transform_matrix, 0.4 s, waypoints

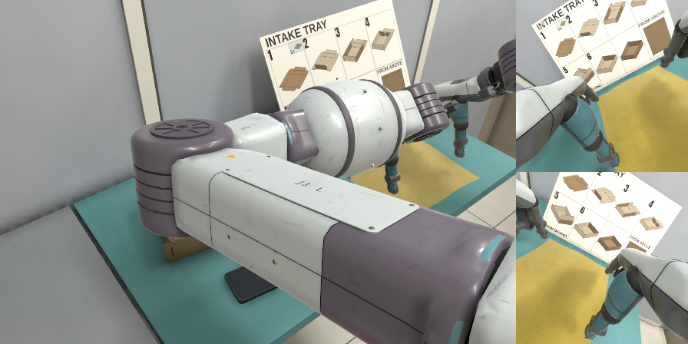R 573 -443 55, 1 10 -100, 100 -10 0, 85, tips 21 -14 151, 21 129 153, 8 54 93. L 601 -233 52, -2 -10 -100, -100 8 1, 85, tips 21 14 152, 21 -130 153, 8 -54 93. Base. Camera 164 459 710, 58 -50 -65, -66 -75 -1
right matrix: 0.098 0.995 0.010 0.573 0.990 -0.099 0.098 -0.443 0.098 0.000 -0.995 0.055; gripper: 0.085; thumb: 0.021 -0.014 0.151; index: 0.021 0.129 0.153; middle: 0.008 0.054 0.093
left matrix: -0.083 -0.996 -0.018 0.601 -0.992 0.085 -0.098 -0.233 0.099 0.009 -0.995 0.052; gripper: 0.085; thumb: 0.021 0.014 0.152; index: 0.021 -0.130 0.153; middle: 0.008 -0.054 0.093
base: 0.000 0.000 0.000

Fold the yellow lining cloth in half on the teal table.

right matrix: 0.107 0.994 0.010 0.573 0.989 -0.108 0.098 -0.443 0.098 0.000 -0.995 0.051; gripper: 0.073; thumb: 0.021 -0.002 0.154; index: 0.021 0.124 0.154
left matrix: -0.083 -0.996 -0.018 0.601 -0.992 0.085 -0.098 -0.235 0.099 0.009 -0.995 0.048; gripper: 0.073; thumb: 0.022 0.002 0.153; index: 0.021 -0.124 0.154
